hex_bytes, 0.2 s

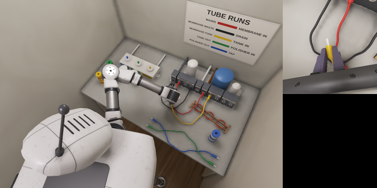R 36 1091 537, -4 91 40, 100 1 8, 13. Base. Camera 1993, -13 87 47, 99 15 0

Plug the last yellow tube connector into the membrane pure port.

8BC9A08786BF80FB05FFF800800800
